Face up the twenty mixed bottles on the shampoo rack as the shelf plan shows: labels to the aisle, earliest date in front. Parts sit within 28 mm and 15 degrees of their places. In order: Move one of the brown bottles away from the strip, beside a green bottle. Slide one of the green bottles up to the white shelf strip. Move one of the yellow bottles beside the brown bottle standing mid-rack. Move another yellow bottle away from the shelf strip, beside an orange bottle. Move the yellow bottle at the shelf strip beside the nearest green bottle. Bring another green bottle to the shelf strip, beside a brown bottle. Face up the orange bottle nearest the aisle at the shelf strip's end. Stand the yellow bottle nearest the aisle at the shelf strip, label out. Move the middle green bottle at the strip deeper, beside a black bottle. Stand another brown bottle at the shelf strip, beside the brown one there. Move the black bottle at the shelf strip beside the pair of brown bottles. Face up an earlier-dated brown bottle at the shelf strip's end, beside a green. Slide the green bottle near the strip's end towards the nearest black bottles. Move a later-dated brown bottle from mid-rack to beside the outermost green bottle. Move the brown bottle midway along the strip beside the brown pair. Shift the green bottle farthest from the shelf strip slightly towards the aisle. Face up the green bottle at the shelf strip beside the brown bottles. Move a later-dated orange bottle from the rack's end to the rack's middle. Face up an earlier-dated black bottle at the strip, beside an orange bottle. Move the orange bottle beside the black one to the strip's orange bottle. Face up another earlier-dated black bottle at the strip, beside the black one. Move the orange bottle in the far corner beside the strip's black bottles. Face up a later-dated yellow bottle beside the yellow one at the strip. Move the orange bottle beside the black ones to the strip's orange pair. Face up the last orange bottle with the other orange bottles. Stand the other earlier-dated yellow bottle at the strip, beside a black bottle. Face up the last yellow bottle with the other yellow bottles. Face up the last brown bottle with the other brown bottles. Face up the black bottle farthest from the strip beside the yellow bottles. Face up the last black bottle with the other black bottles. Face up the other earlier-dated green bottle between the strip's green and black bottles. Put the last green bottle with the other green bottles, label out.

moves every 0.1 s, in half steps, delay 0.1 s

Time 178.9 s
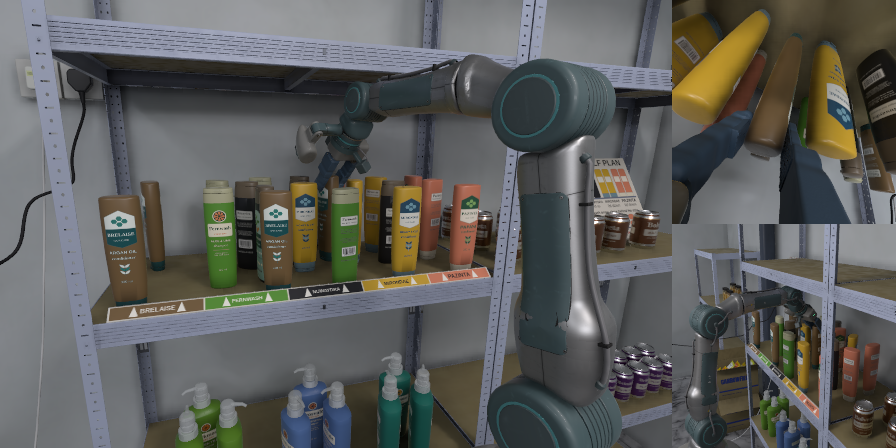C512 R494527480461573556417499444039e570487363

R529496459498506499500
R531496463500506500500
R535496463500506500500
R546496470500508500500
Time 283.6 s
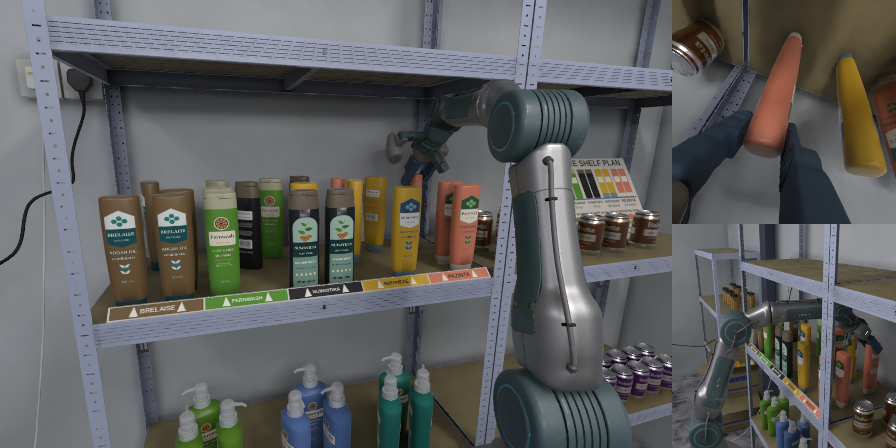C512 R555528523476573564406500466039e574492388

hold
hold
R499494496
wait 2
R499496497501500498500
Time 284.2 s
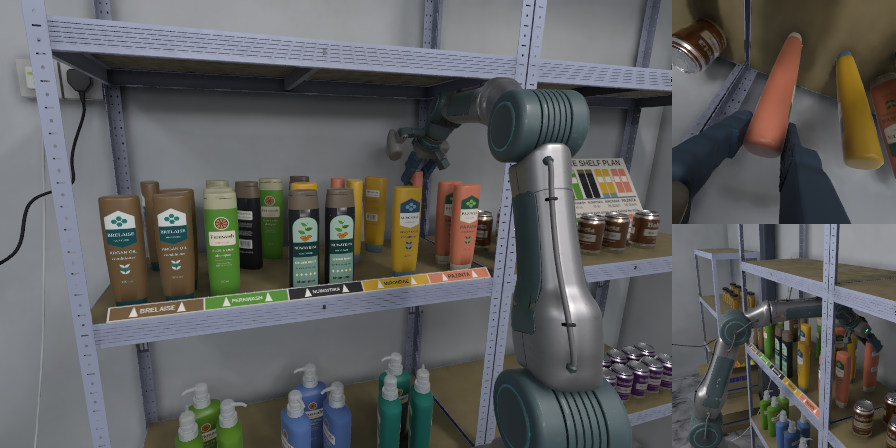C512 R555527523476573564406500466039e574492388

hold
hold
hold
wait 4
R493494474500494500500
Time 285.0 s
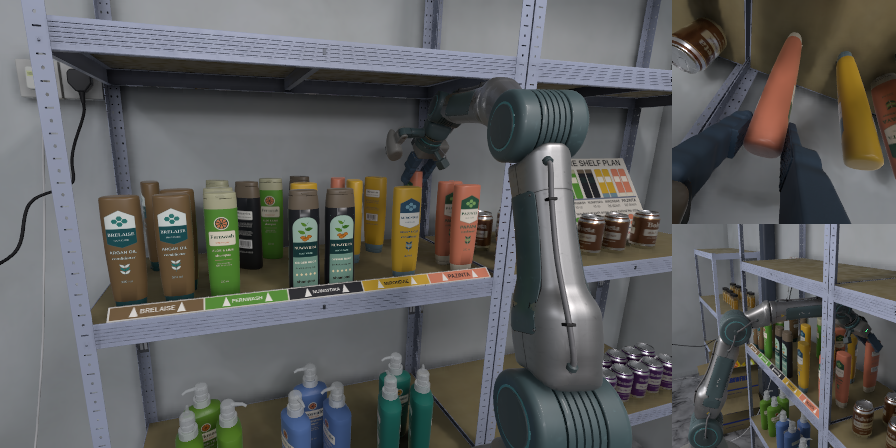C512 R555527523477573564406500466039e574492388

R485494448500488500500
R479492421500482500500
R471494408500478500500
R462496406500474500500
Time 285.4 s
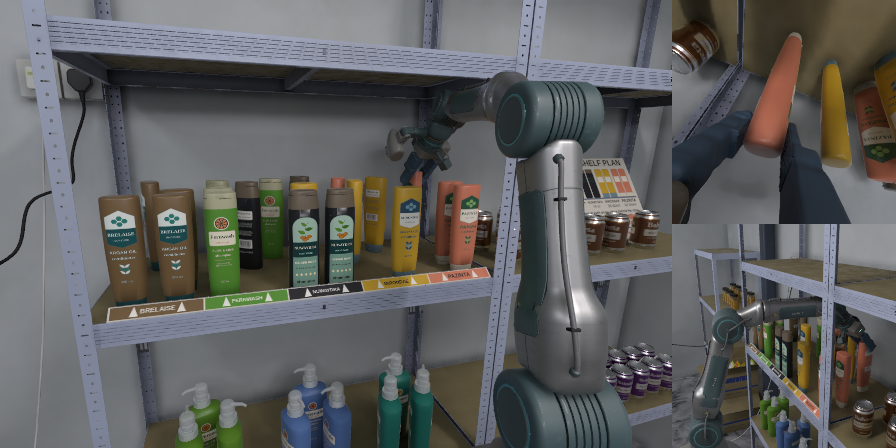C512 R551527512471573561410500457039e575489376

R451496406498472499500
R444496408498472499500
R438496408498470499500
R436496408500468500500
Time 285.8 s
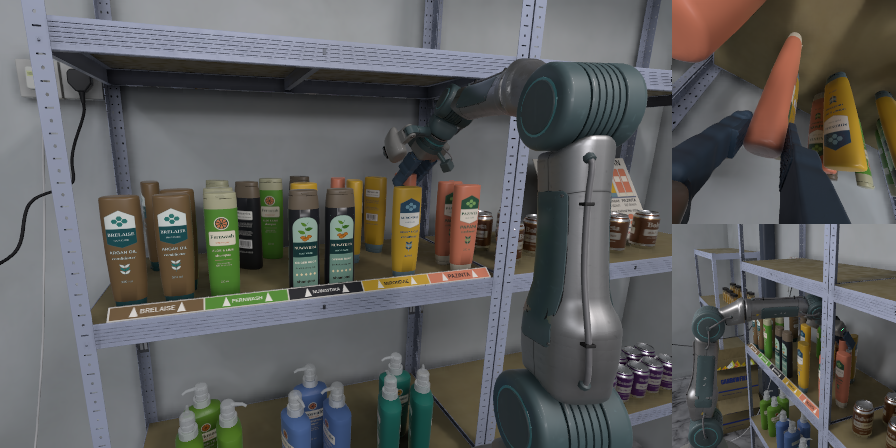C512 R541527493459573555420500440039e576487362

R436496410500468500500
R434496414499468499500
R435496418499468499500
R442496426499466501500
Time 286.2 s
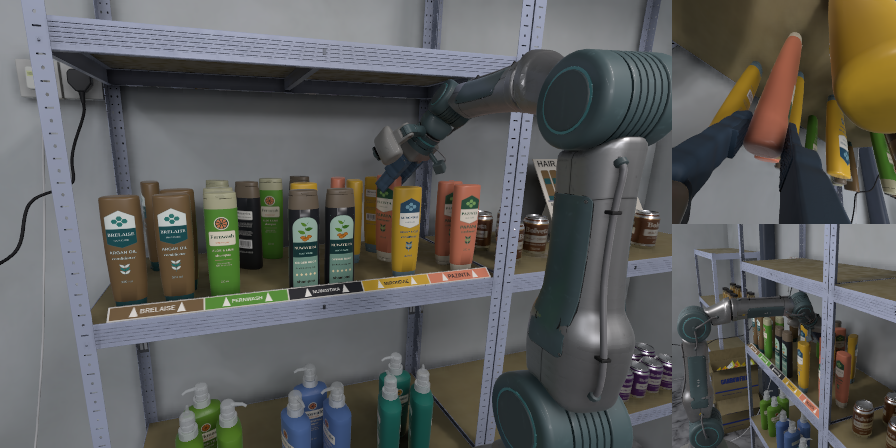C512 R527527475449574544435500424039e577487353

R451496432498464501500
R460494447500462500500
R470496462500462500500
R476498479500462500500
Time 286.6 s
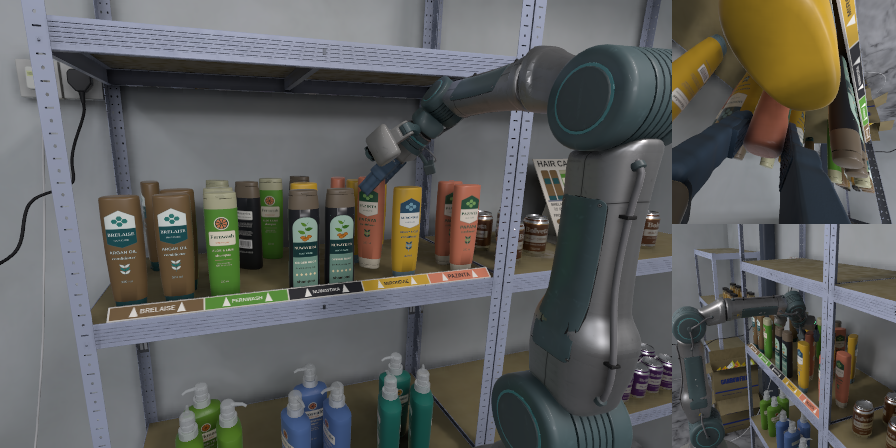C512 R517527462439574529457500410039e577487352

R478496490500462500500
R482496498500466500500
R486496502500472500500
R490500502500478500500
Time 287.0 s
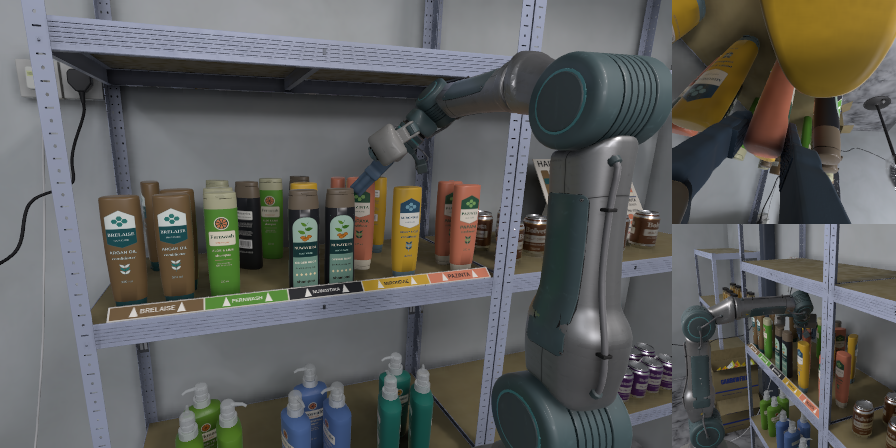C512 R513527461434574512481499402039e575487362

R494506501500486500500
R498510500
R500508498502498502500
R502508498
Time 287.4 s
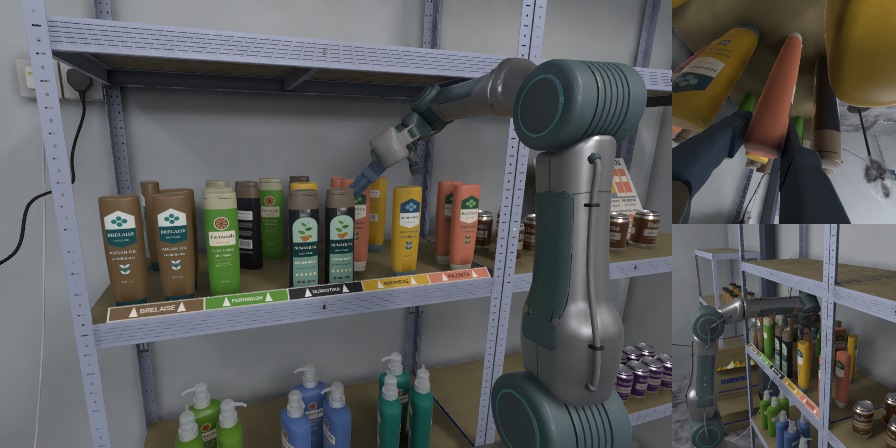C512 R511529461433574506490499401039e574487365

R502508498
hold
R502498498
hold
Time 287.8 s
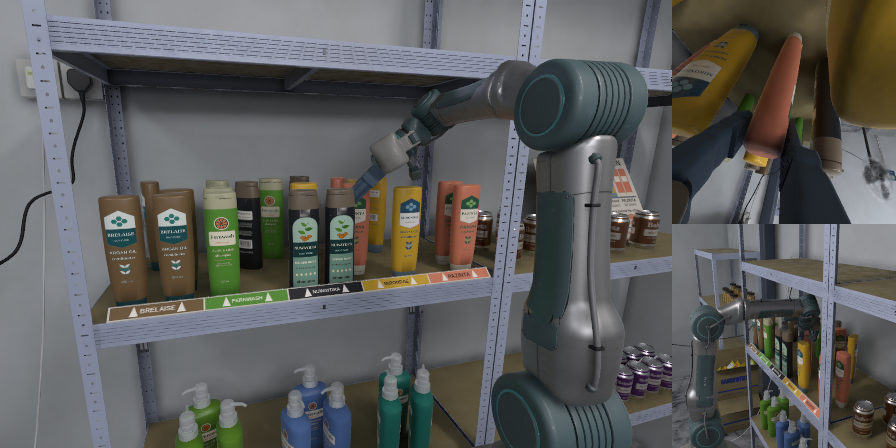C512 R511531461433574506490500400039e574487365

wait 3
R500498496500500500515
R499498494500500500507
R501496494
hold
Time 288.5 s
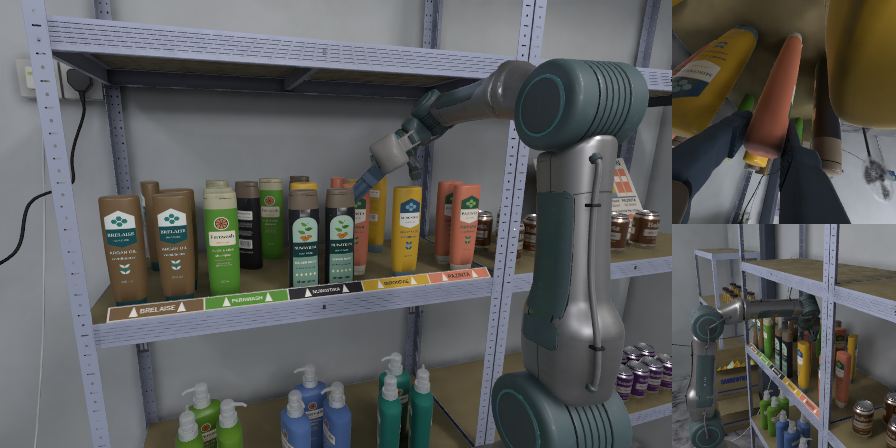C512 R511531461433574506490500400046e574487364

hold
R500500498
hold
hold
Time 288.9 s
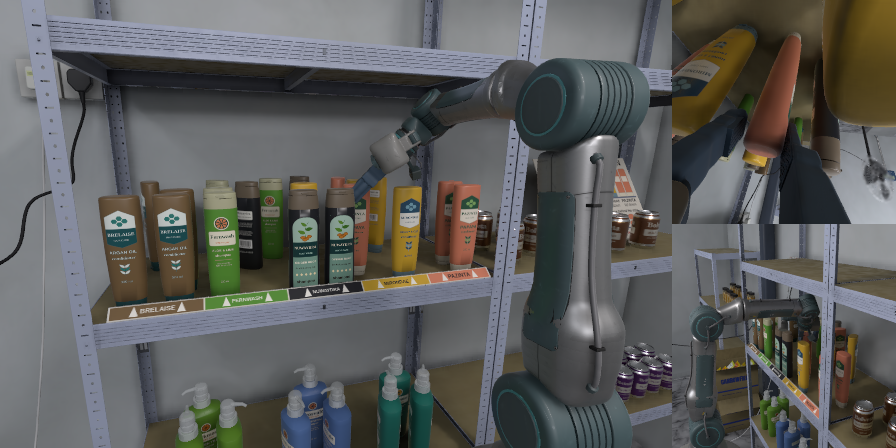C512 R511531461433574506490499400046e574487364

hold
R516480496501500508500
R530462495501500514500
R540450494502500518500
R538450496502500520500
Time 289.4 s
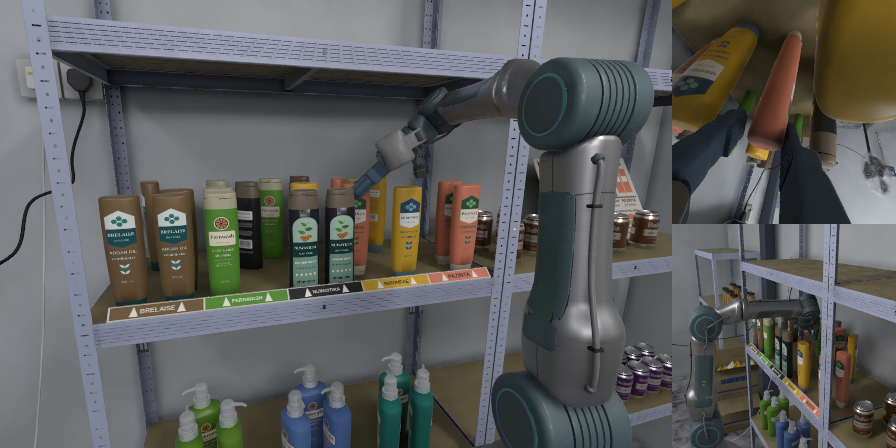C512 R515526460428569507490500400046e575487362

R540452498504504520500
R542456500504508518506
R541470508501518512500
R540486520500528504500
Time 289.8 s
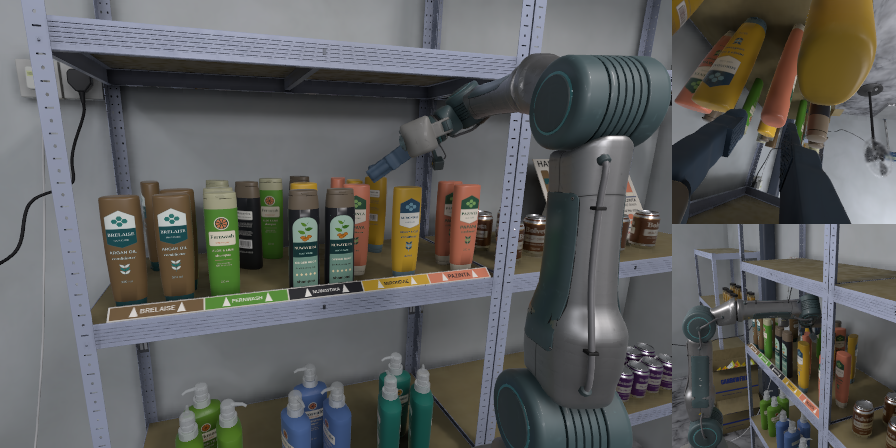C512 R524517460420559512486500401046e576487358

R538494524500536500500
R541496526500540500500
R540498528500540500500
R541498529502540499500
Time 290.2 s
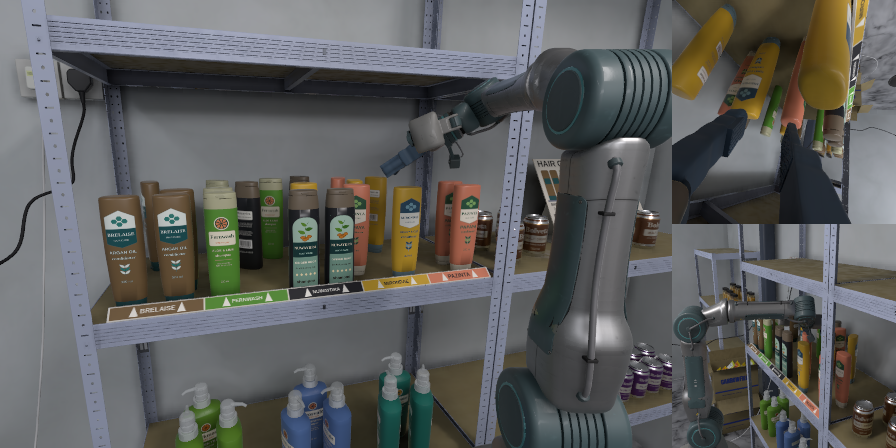C512 R532516466425558532461499408052e576487351

R539498530502540499500
R540498530500540500500
R538498532500540500500
R539498533502540499500
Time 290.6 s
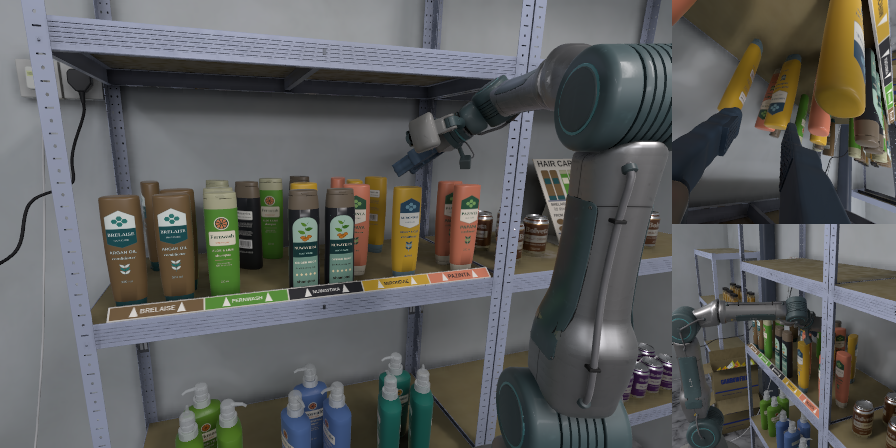C512 R541516473437557552436499423052e576487345

R537498534501540499500
R536498534501540499500
R537498536501540498500
R538498537500540500500
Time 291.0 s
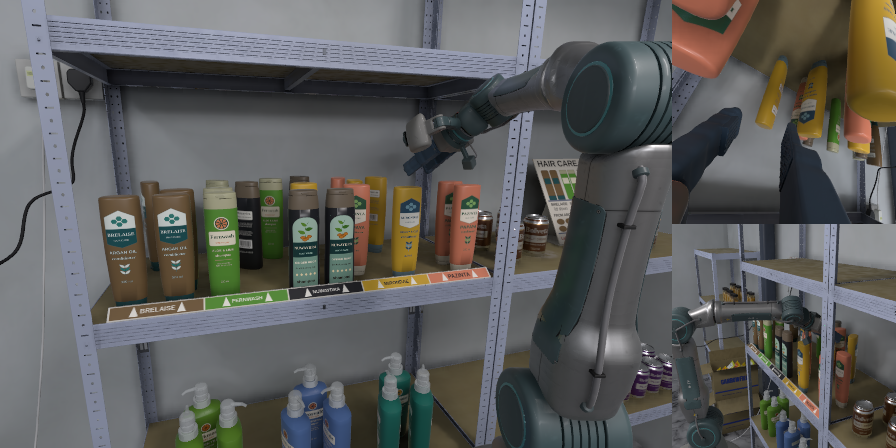C512 R549516481454557568417500444052e576488343

R538498538500540500500
R538498540501540498500
R536498539501538498500
R534498535500534500500
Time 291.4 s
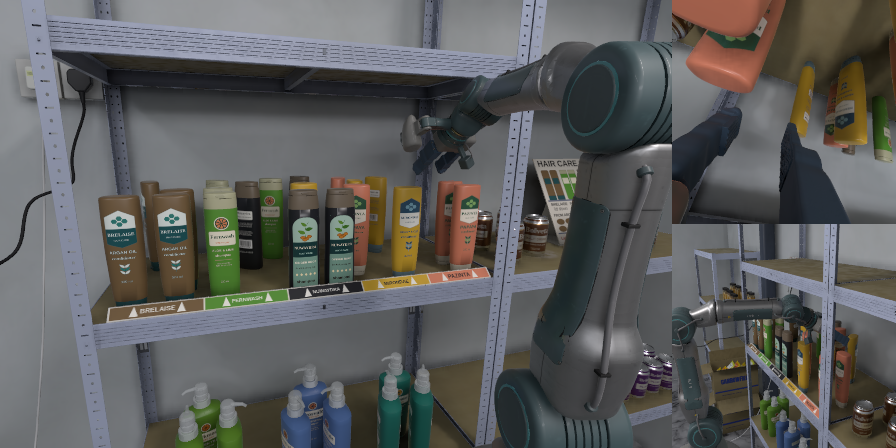C512 R557516489476558578405500470052e577487346

R529496529500528500500
R522496521500522498500
R511496510502514498500
R504498503
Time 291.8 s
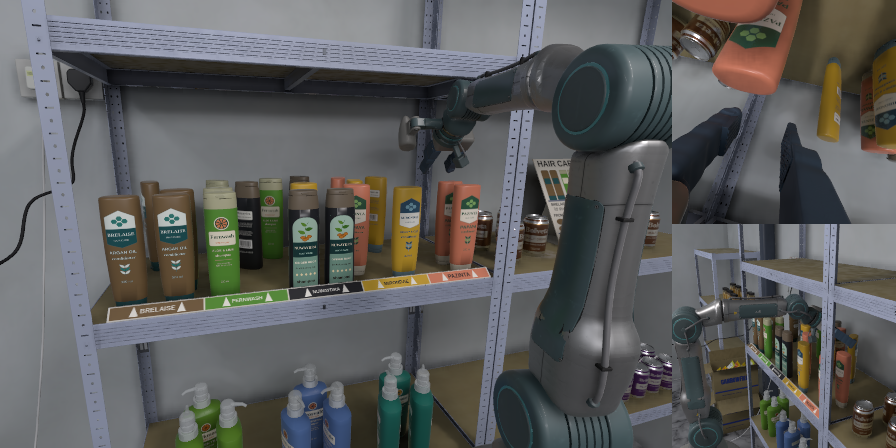C512 R562516496491558581401500488052e577487349

hold
hold
hold
hold
B500507500
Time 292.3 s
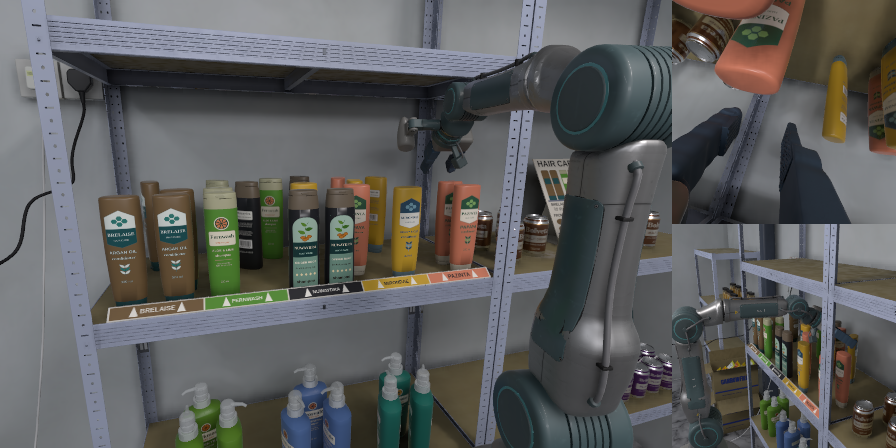C512 R562516496492557582401500489052e577487349

B500520500
B500534500
B501546499
R496496496500500500500 B501555499
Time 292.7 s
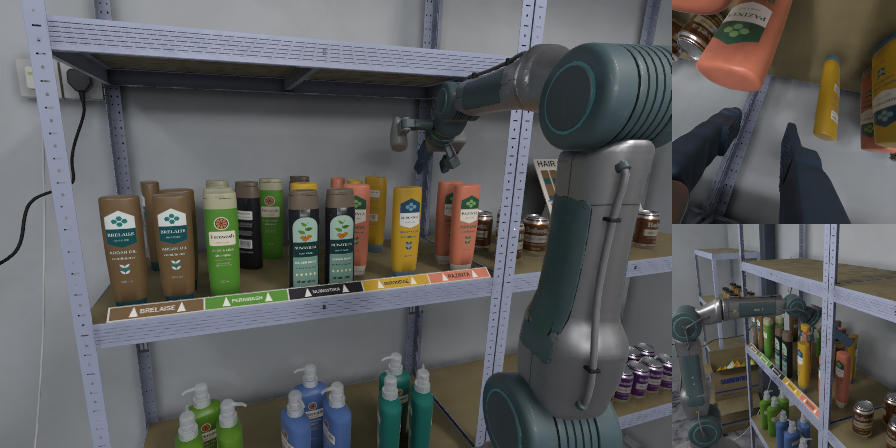C512 R553516493491557582401500489052e565487346

B501561499
B500563500
B501562500
B501557500
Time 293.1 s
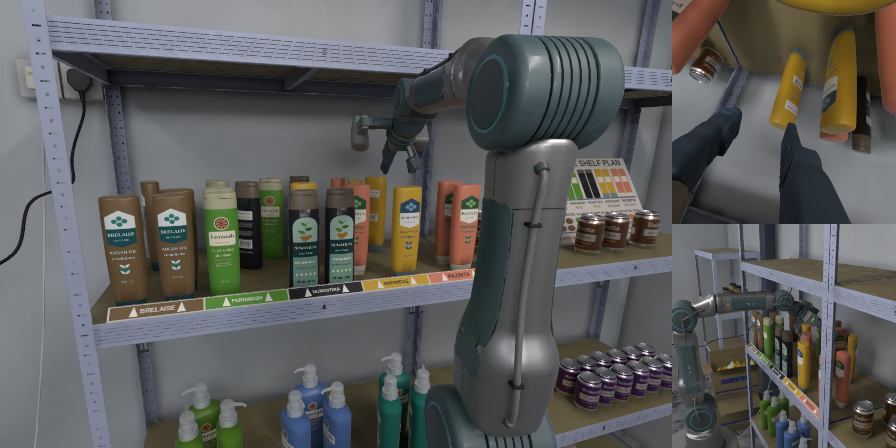C512 R529516486491557581401500489052e540487339

B501548499
B500537499
B500523500
B500510500
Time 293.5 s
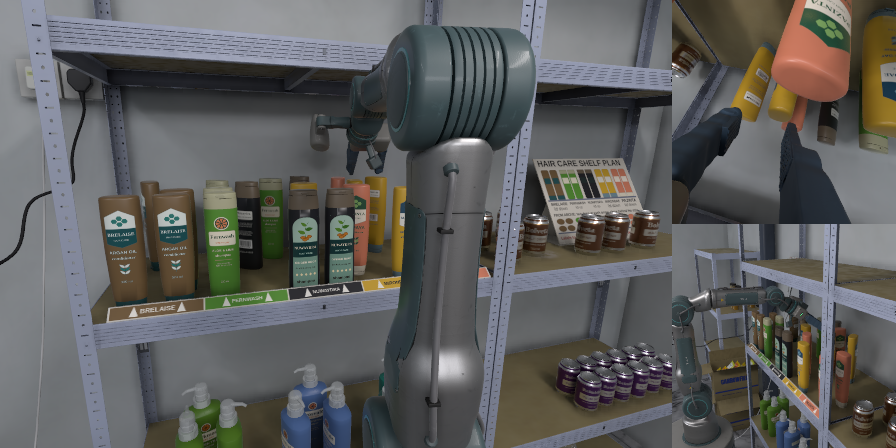C512 R510516481492557582401500490052e524487334

hold
hold
hold
R498500500
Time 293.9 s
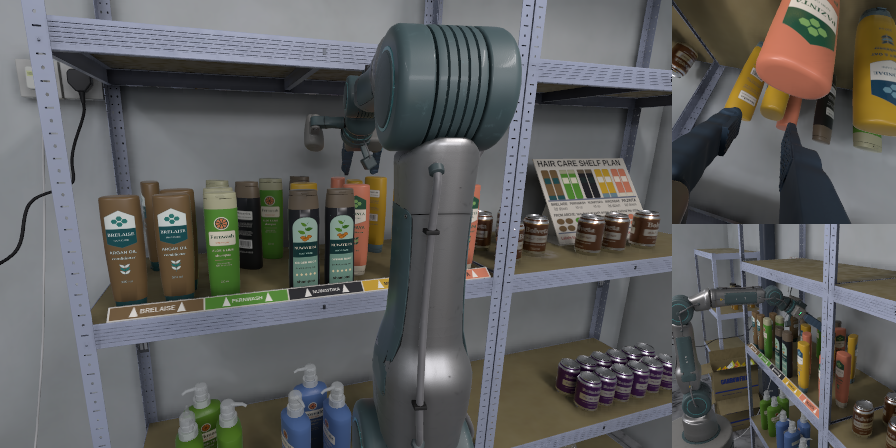C512 R510516481492557582401500490052e524487334

R499518512492500499500
R497536526486498498500
R496546536482498498500
R496544534482500498500
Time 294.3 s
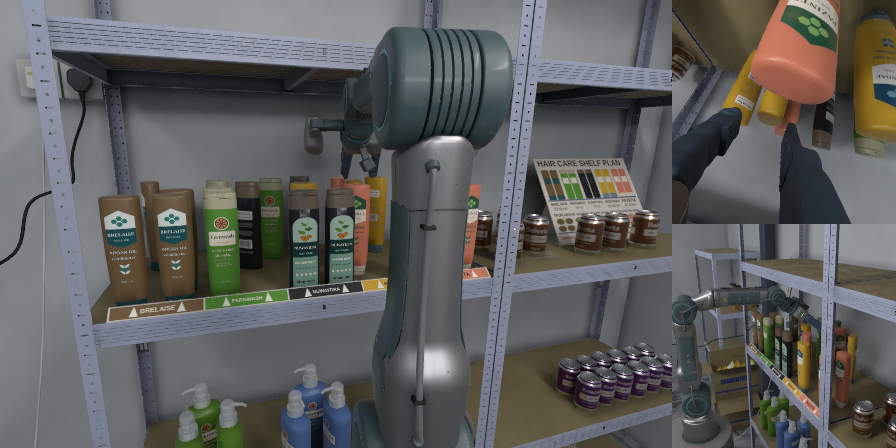C512 R509521485491563577401500489052e523487343

R497538526484500498500
R497530522486500498500
R502520516490500499500
R507514513494500499500
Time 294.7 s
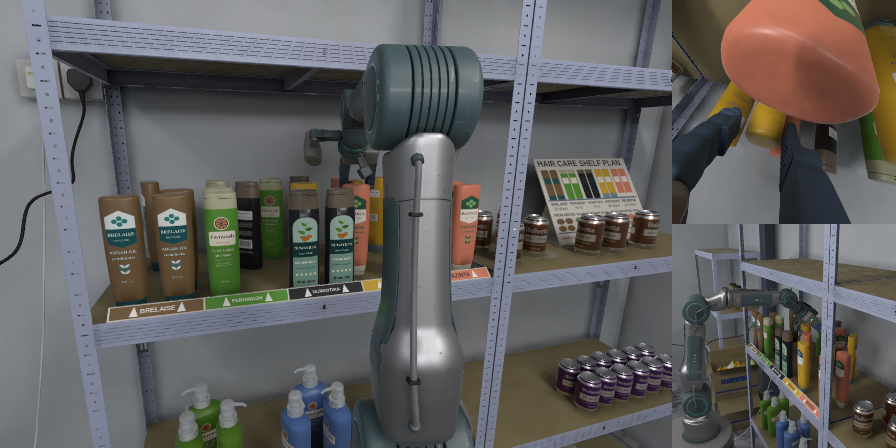C512 R509529491492571570401500489052e522488353

hold
hold
R500498498500500500500
R500498498500500500460
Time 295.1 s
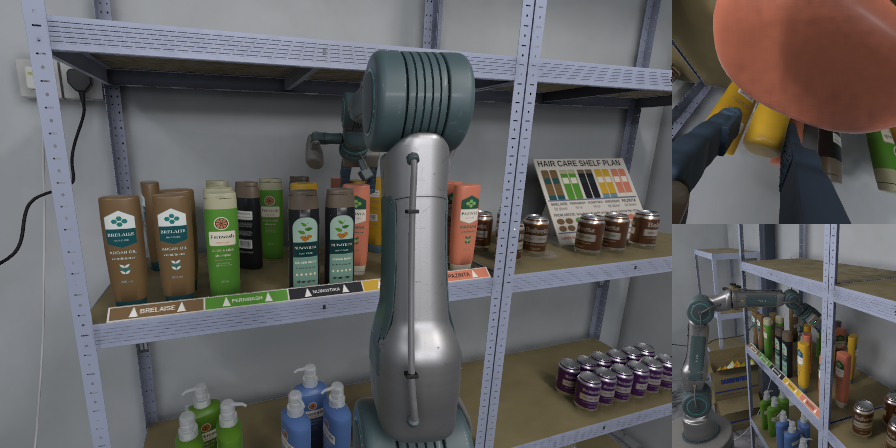C512 R510531492492573568401500489052e522488354

R500498498500500500460
R500498498500500500460
R500498498500500500460
hold
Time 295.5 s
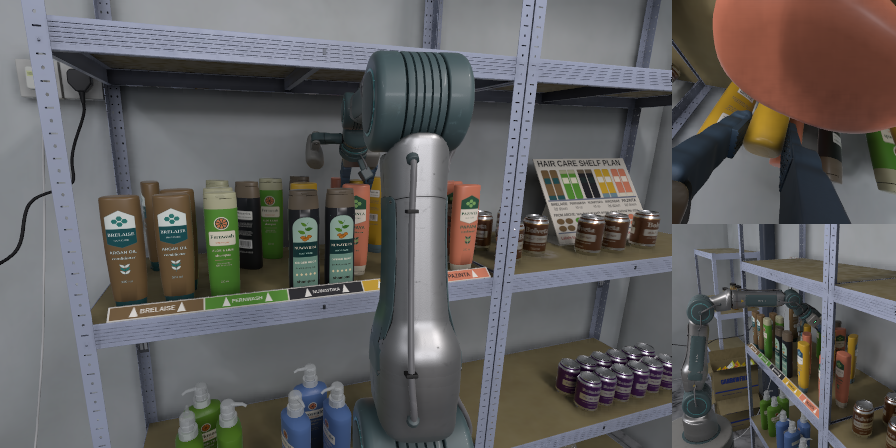C512 R510531492492573568401500489039e522488354

hold
R500490498
R500476498
R500470496
hold
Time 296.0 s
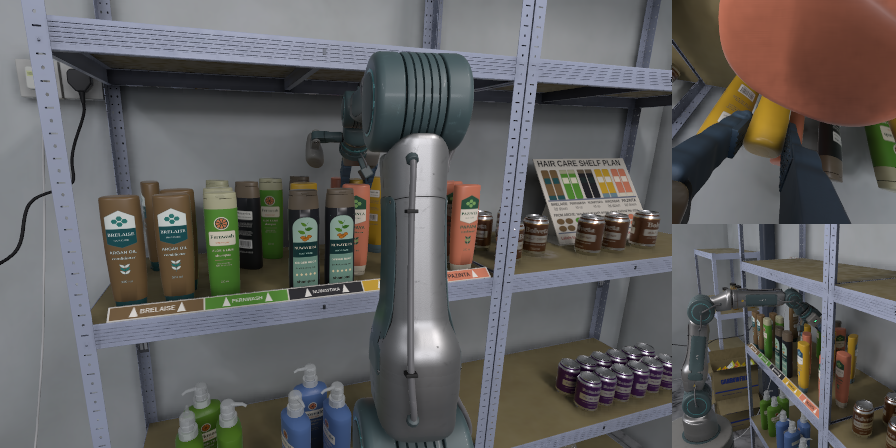C512 R510529493492573568401500489039e522488354

R500490496
hold
R500494498500500498500
hold
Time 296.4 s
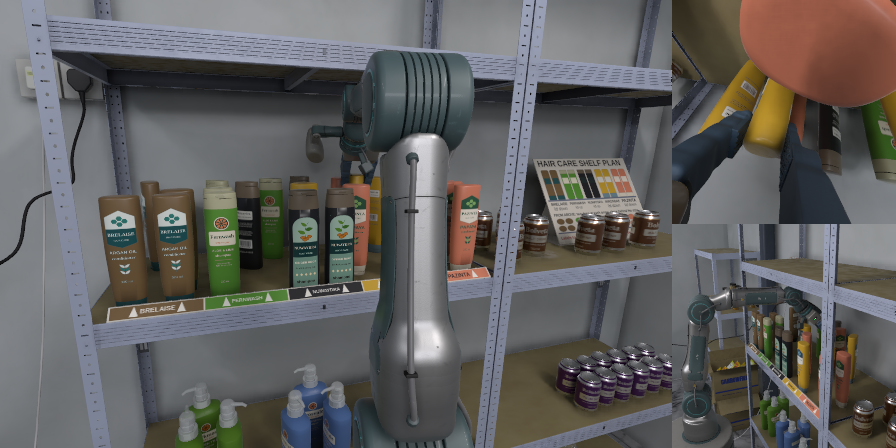C512 R510527492492573568401500489039e522488354

hold
hold
R509494489502508500500
R519494480502518500500
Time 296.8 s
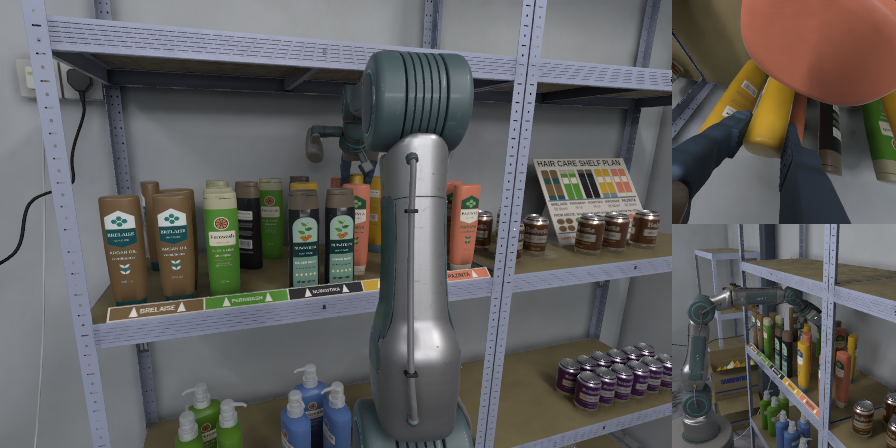C512 R511527492494573568400500491039e522488354

R526494478500528500500
R527494483500534500500
R528498492500536500500
R530496494502538500500
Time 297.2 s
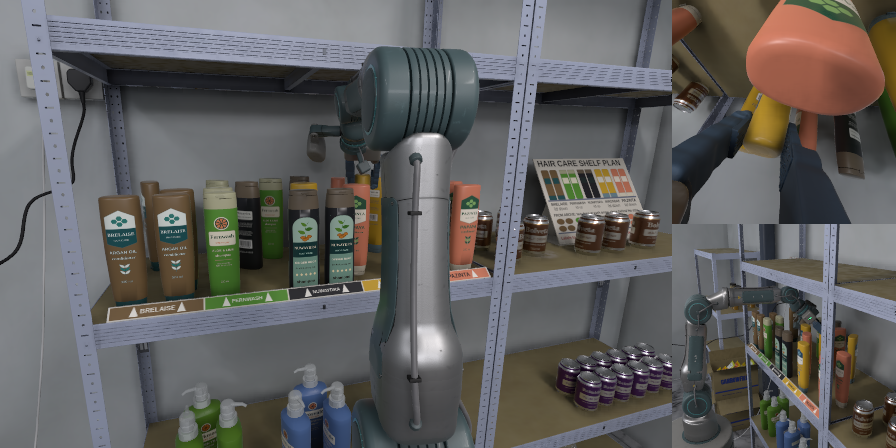C512 R516527489509573568401500514039e522488352

R527496494502540500500
R527496494500540498500
R527496494499538498500
R528496494500538500500
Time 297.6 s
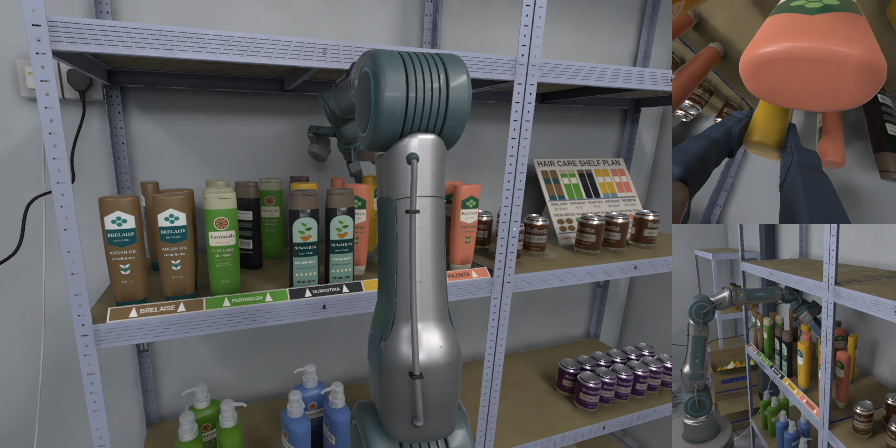C512 R522527488529573562409500541039e520488355

R527494492502540499500
R526496493502540499500
R525496491500538500500
R526496488500538500500
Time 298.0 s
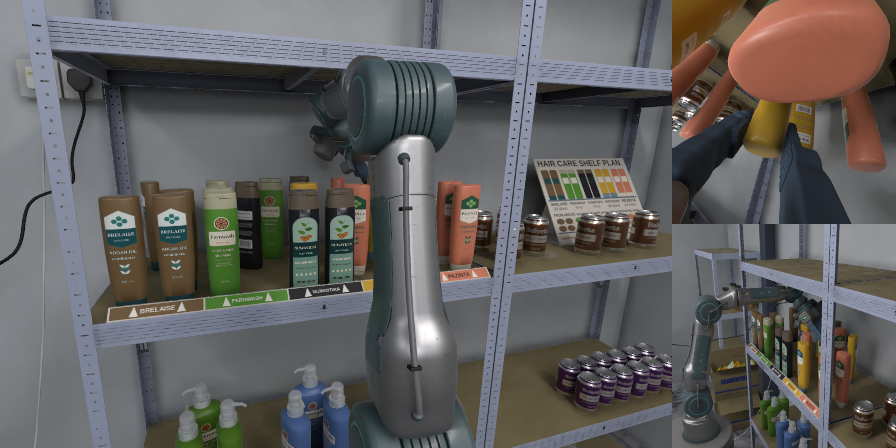C512 R528527487545573552425500566039e518489362

R525496486500540500500
R525498486501540499500
R524496484500538497500
R524496480500538497500
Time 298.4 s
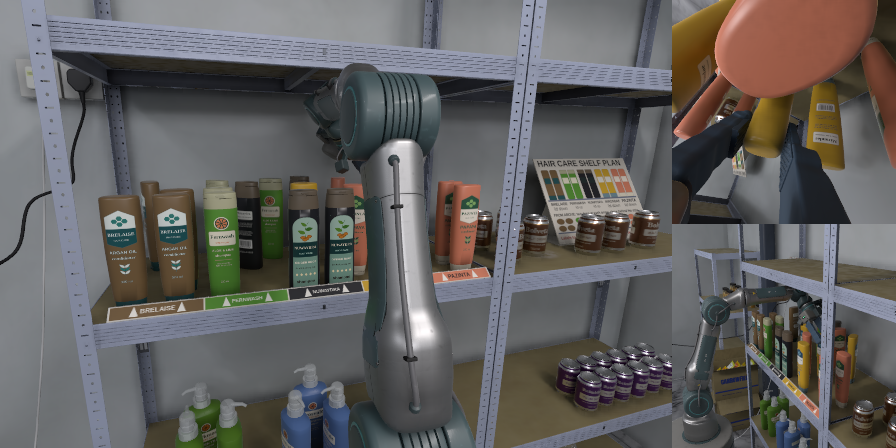C512 R533527485558573537446500584039e516491369

R521496478500536500500
R520498477500532500500
R516500474500526500500
R511504478501518498500
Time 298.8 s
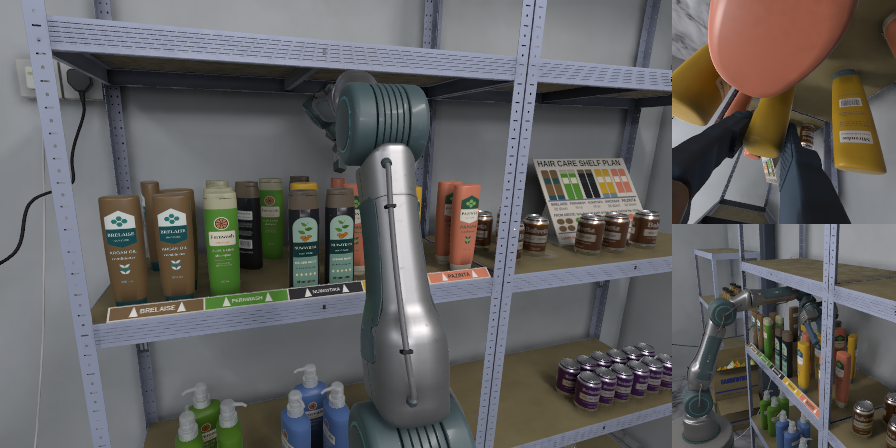C512 R537527481565573523468500595039e515493374

R505506487
R500510494498502499500
R499510496
R501510498
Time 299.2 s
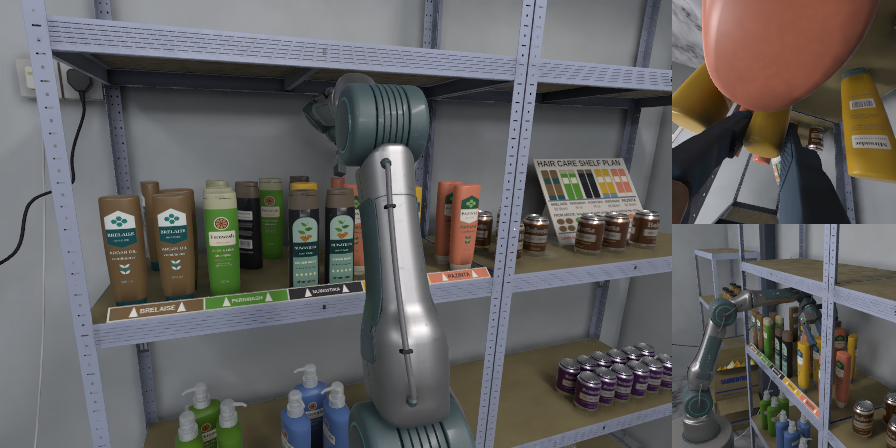C512 R538530479566573520471500596039e515493374

hold
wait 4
R498498499500500500515
R497498501500500500507
hold
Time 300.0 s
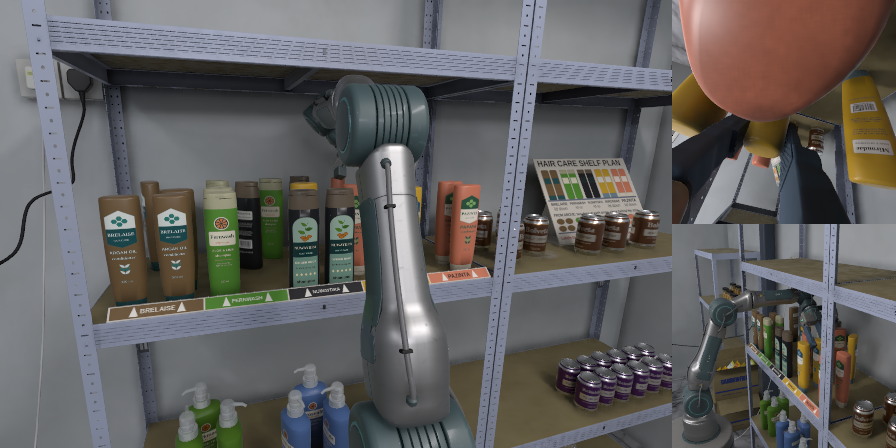C512 R538531479566573520471500596039e515493375

hold
hold
hold
hold
R489482494502500494500
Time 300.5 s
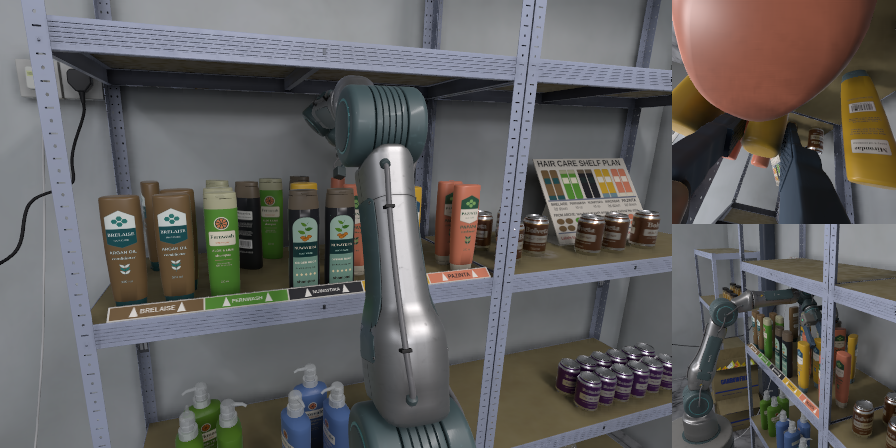C512 R538531480566573520471500596046e515493375

R478466491504500489500
R468456488505500485500
R466454487505500483500
R468452488505502483500
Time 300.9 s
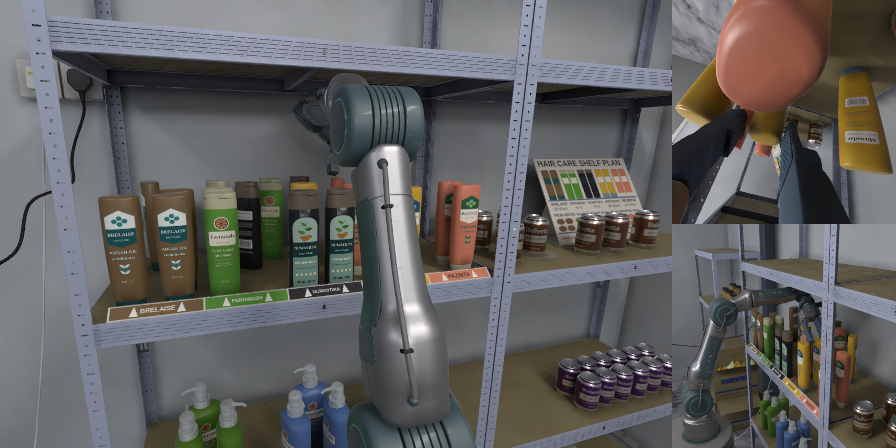C512 R533524478572566522471500596046e512493374

R478454491505504483500
R513468506504512487500
R551482519502522492506
R579492531499528498500
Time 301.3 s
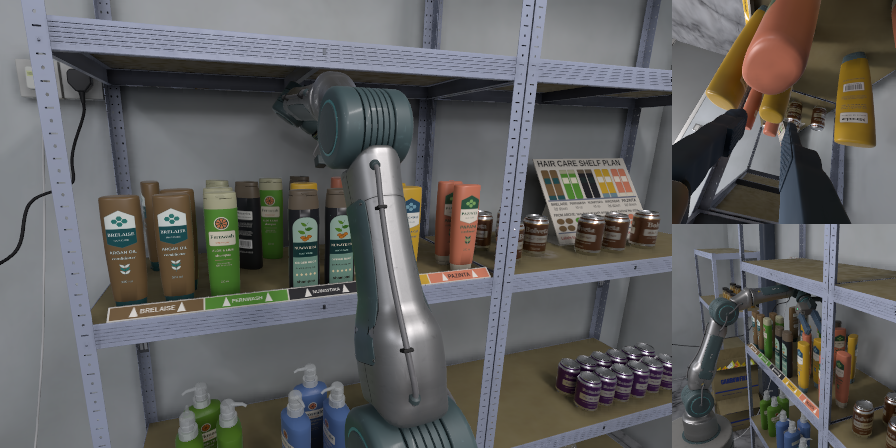C512 R532516478579558519477500597046e510496380

R589496532498528498500
R588498530500526498500
R581498525502526498500
R566498522500520498500
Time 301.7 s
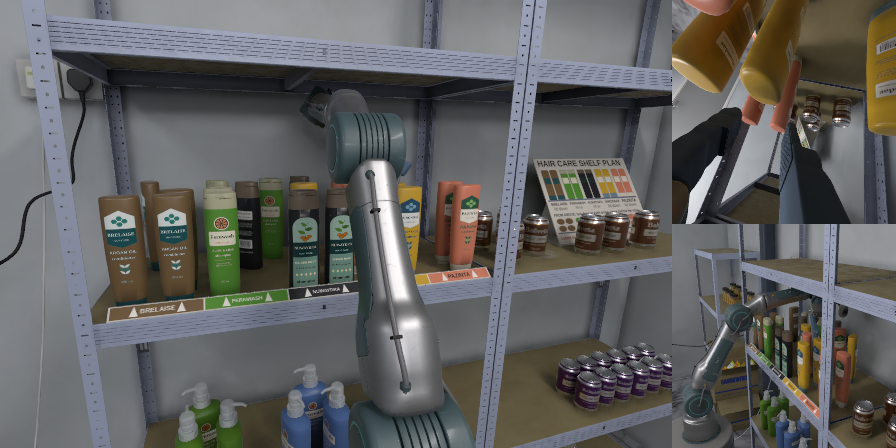C512 R550516486582558503497500600052e513504396

R550498517500514498500
R526496506500508498500
hold
hold
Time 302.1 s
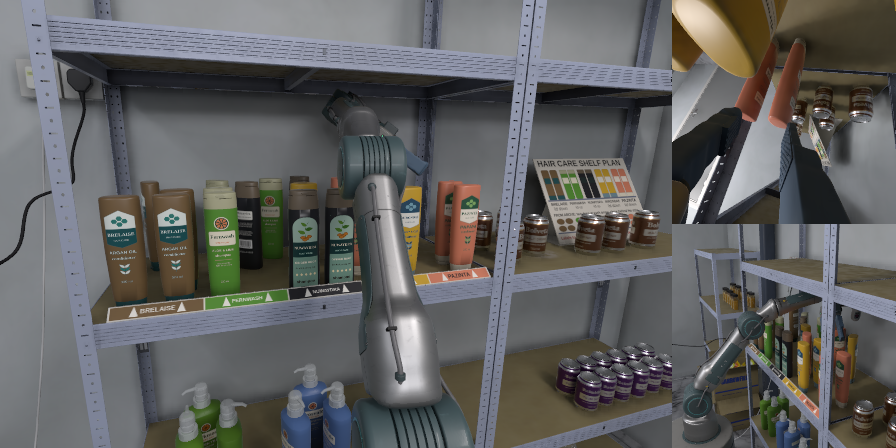C512 R559516489582558494506501600052e515509403

hold
hold
hold
R498498498
hold
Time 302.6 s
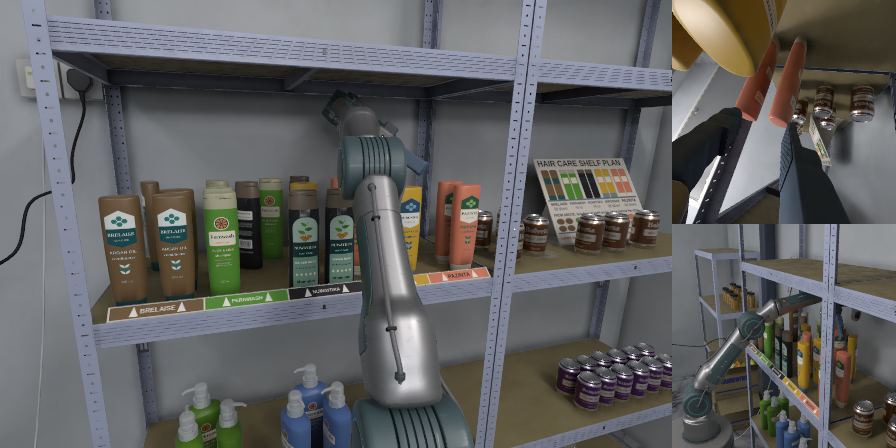C512 R558516489582557495506501600052e515509403

R498498498
hold
hold
B500504500
B500513500
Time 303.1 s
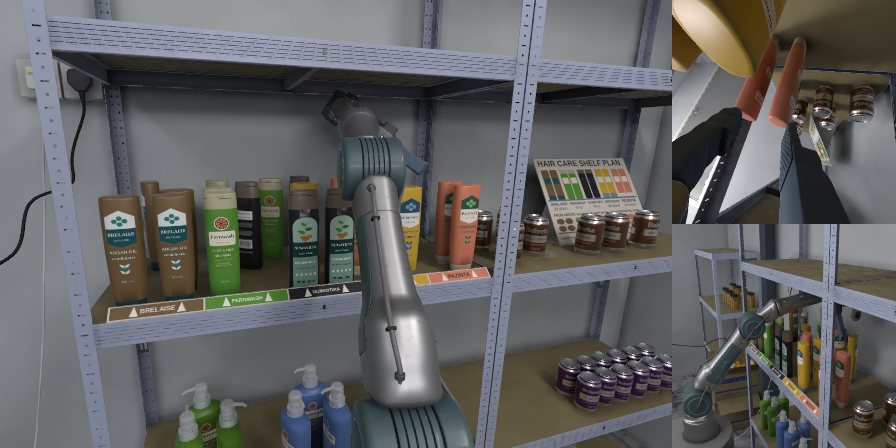C512 R558516489582557495506501600052e515509403

B500527500
B500540500
B500551500
B500558500
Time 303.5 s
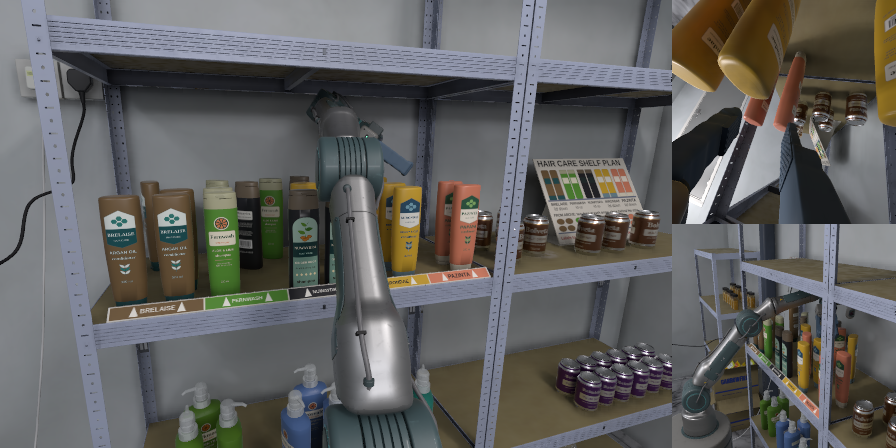C512 R543516485582557495506501600052e500509399

B499562500
B499563500
B500560500
B500553500
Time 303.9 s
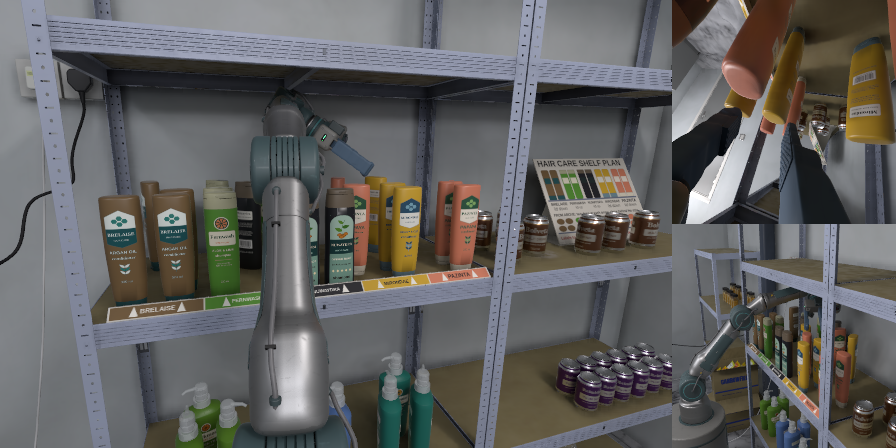C512 R518516477582557495506501600052e475509392

B500543500
B500530500
B500516500
hold
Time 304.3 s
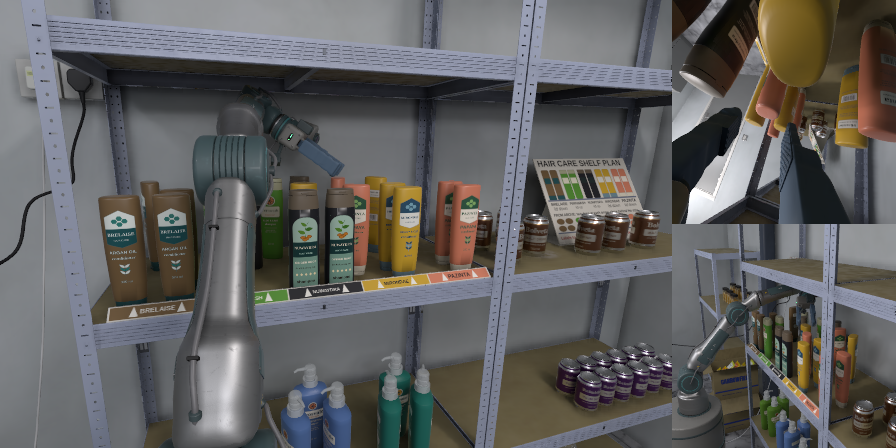C512 R504516473582557495506501600052e462509388

hold
hold
hold
R500500496
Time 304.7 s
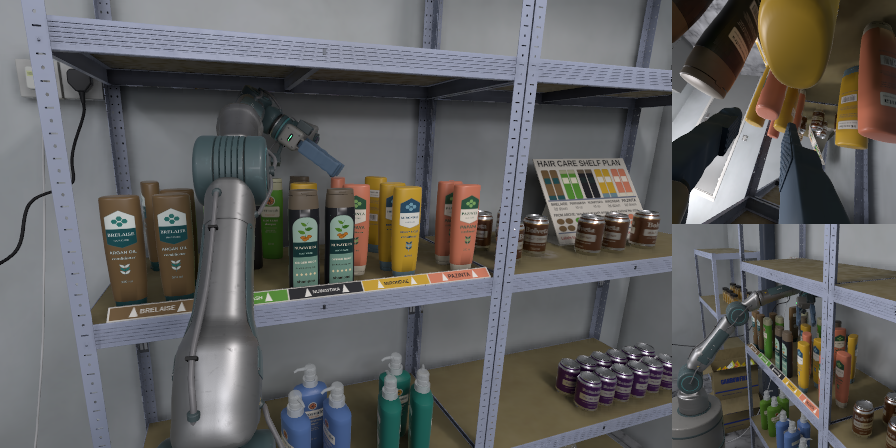C512 R505516473582557495506501600052e462509388

R516516492500502508500
R530532487502502516500
R540540487503502520500
R538540490503500520500
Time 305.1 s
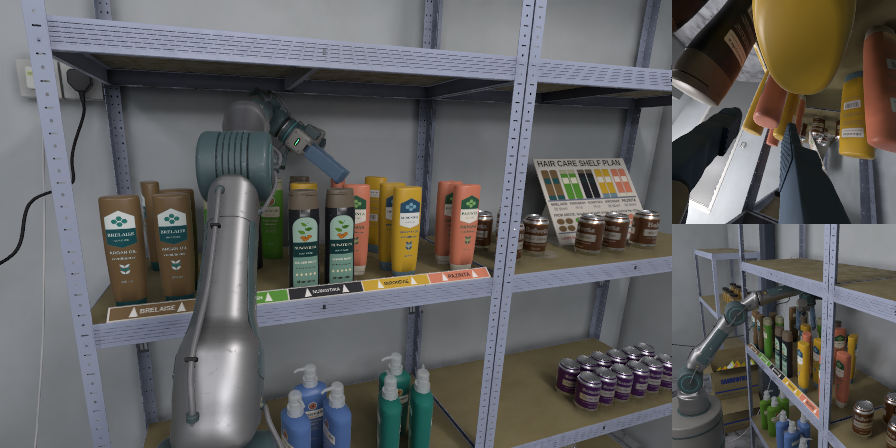C512 R511522472577564494507500600052e466507385

R532538494501500518500
R524530493501500514500
R516522491501500510500
R511514489502500508500
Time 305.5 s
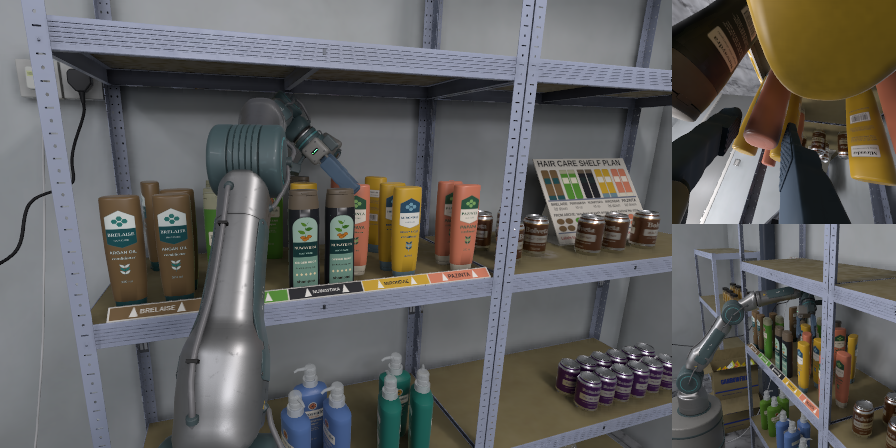C512 R516529471570572494507501600052e470505382

R505506490
hold
hold
R498498498500500500460
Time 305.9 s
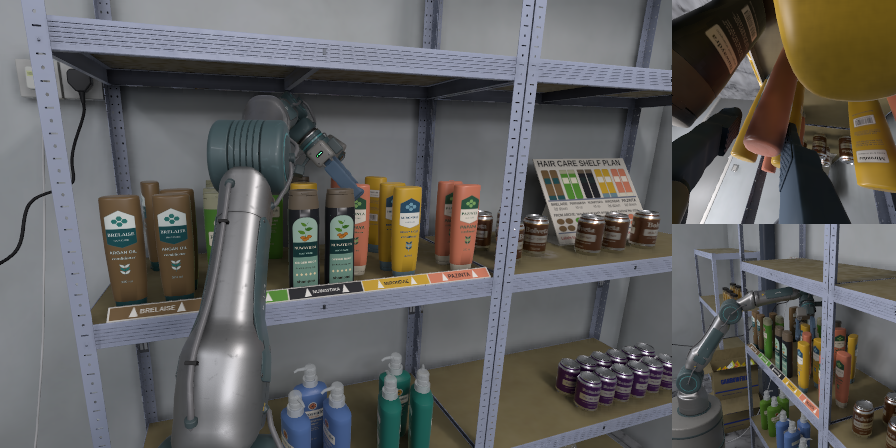C512 R517530470568573495507500600052e471504381

R498498496500500500460
R498498496500500500460
hold
hold
hold
